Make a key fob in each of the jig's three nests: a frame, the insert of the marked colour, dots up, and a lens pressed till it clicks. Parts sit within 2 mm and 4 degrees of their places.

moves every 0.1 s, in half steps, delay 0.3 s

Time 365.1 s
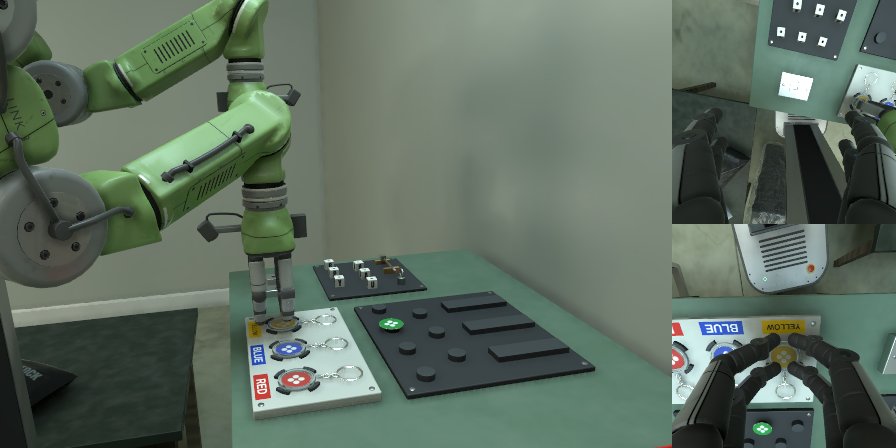C514 R473573416500600500479500598006t519490647i518512646m482511647r482489647e432524352 L461532466500600500537500407126t518574647i518426647m482426647r482574647e391497451

R498516499t500504498i500495498m500495498r500505498
R499522497t500505497i500494497m500493497r500507497
R499528497t500505498
R499528497
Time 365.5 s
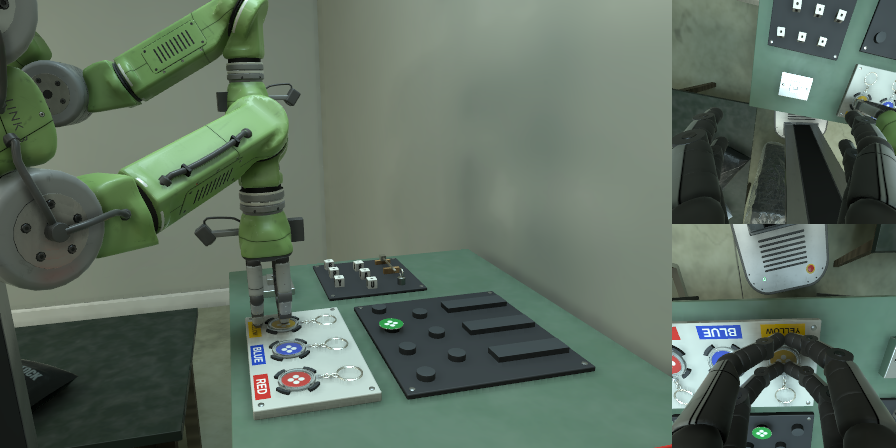C514 R472575416501600500479500598000t519494647i518508647m482507647r482493647e432525351 L461532466500600500537500407126t518574647i518426647m482426647r482574647e391497451

hold
Rm500496500r500505500
R500526494m500497500
Ri500495498r500504500
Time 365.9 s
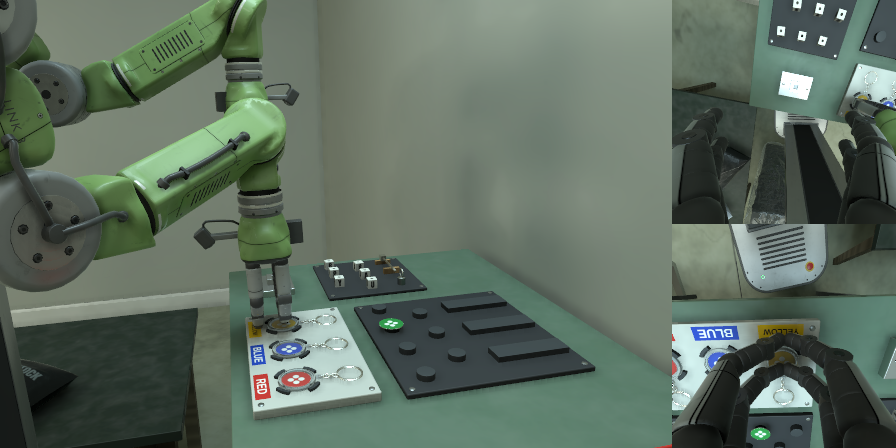C514 R472576417502600501479499598000t519495647i518507647m482504645r482494645e432525351 L461532466500600500537500407126t518574647i518426647m482426647r482574647e391497451

R500524494t500502498i500496498m500499500r500503500
R499506496t500486504i500512504m500515506r500486506
R500484494t500458506i500543506m500548509r500453509
R502452494t500438501i500563501m500565503r500433503
R506424494t500449496i500554496m500563495r500437495
R515410488t500469493i500531493m500534492r500467492
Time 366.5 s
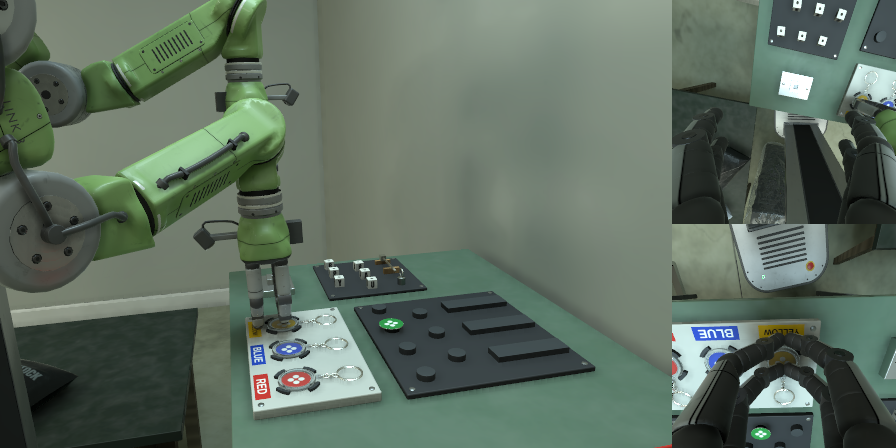C514 R472575416502600501479500598000t519493647i518509647m482506645r482493645e432525351 L461532466500600500537500407126t518574647i518426647m482426647r482574647e391498451

R521408482m500512495r500490495
R525414481m500501499r500501499
R525424481m500499500r500500499
R522440484t499500500r500498498
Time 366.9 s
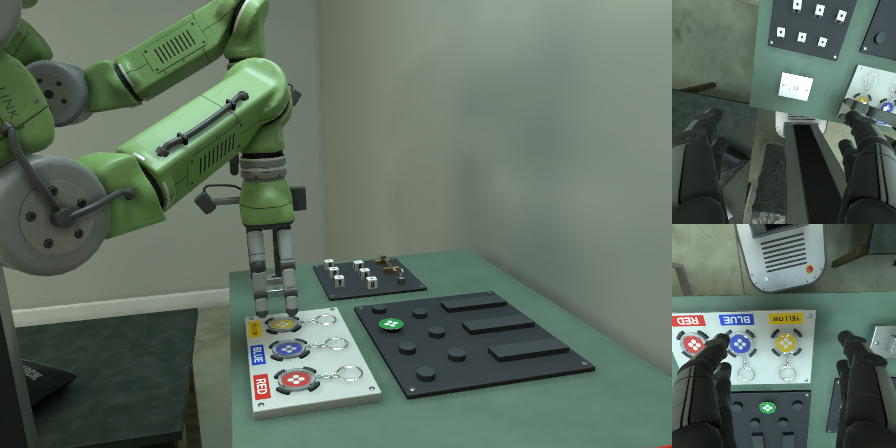C514 R474561415500600500479500598125t519430648i518571649m482575648r482423647e433521353 L461532466500600500537500407126t518574647i518426647m482426647r482574647e391497451

R515460488t500501500m500499500r500497497
R506480494
Rm500499500
hold
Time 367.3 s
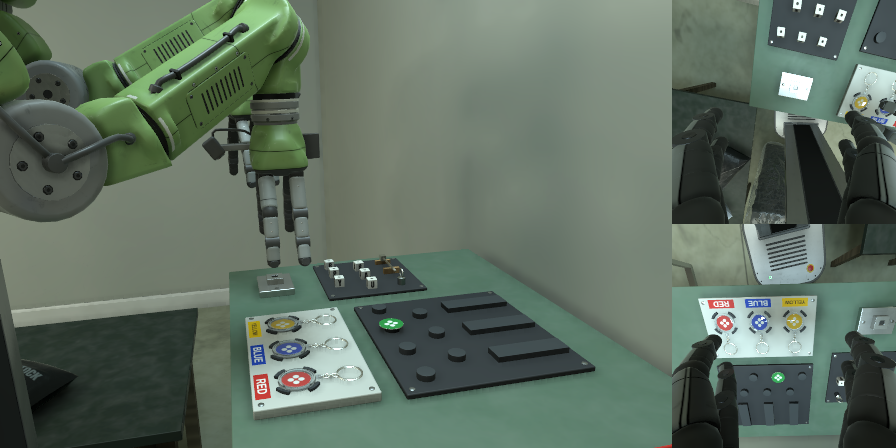C514 R479545411500600500479500598126t519425646i518574647m482575647r482430650e434510356 L461532466500600500537500407126t518574647i518426647m482426647r482574647e391497451

R500500500e497488497 Le500502500
hold
hold
hold
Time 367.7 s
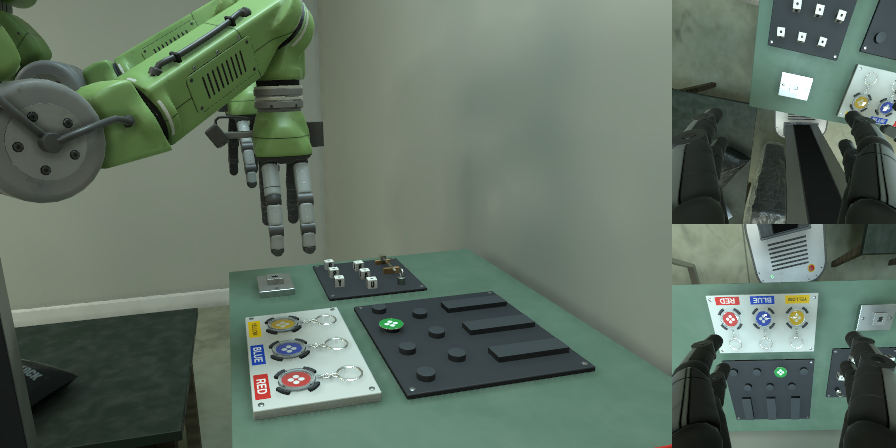C514 R480542410500600500479500598126t519426646i518575647m482574647r482427647e433508356 L461532466500600500537500407126t518574647i518426647m482426647r482574647e391497451

hold
hold
hold
hold
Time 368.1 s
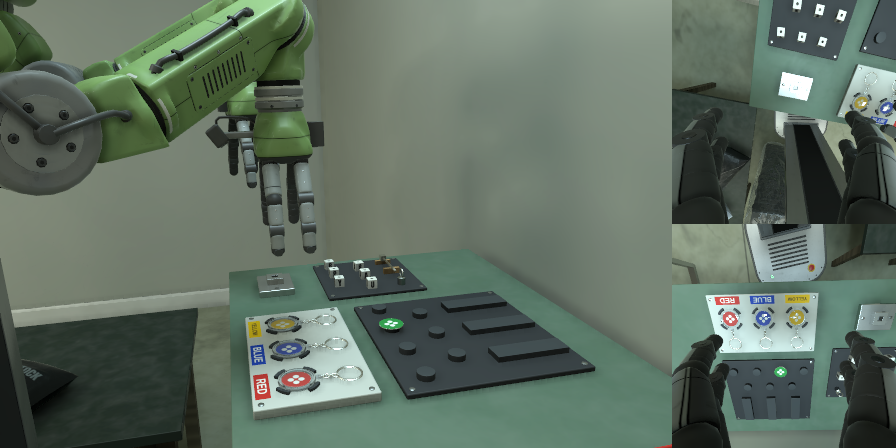C514 R480542410500600500479500598126t519426646i518575647m482574647r482426647e433506355 L461532466500600500537500407126t518574647i518426647m482426647r482574647e391497451

hold
hold
hold
hold
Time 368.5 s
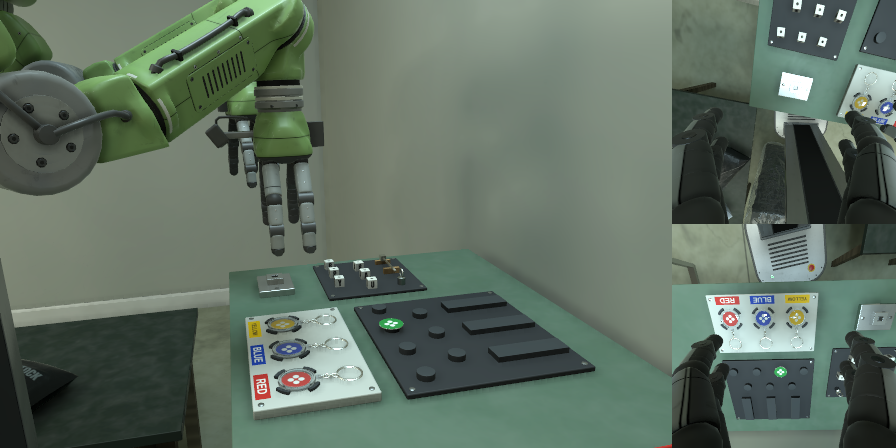C514 R480542410500600500479500598126t519426646i518575647m482574647r482426647e433506355 L461532466500600500537500407126t518574647i518426647m482426647r482574647e391497451

hold
hold
hold
hold
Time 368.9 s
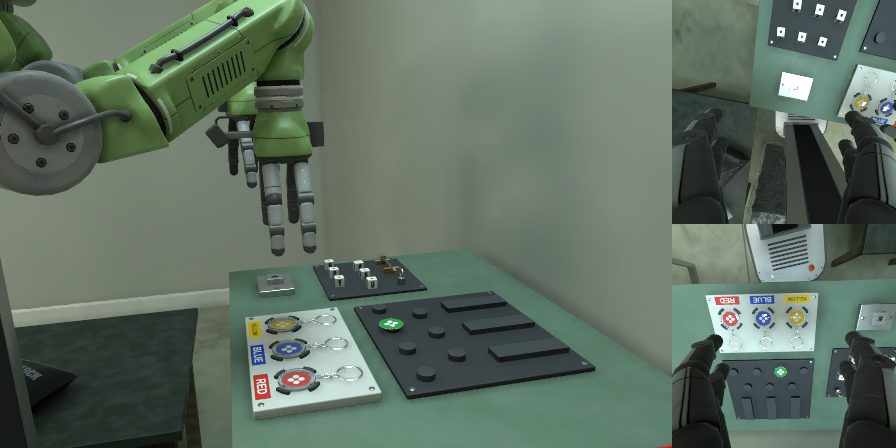C514 R480542410500600500479500598126t519426646i518575647m482574647r482426647e433506355 L461532466500600500537500407126t518574647i518426647m482426647r482574647e391497451

done
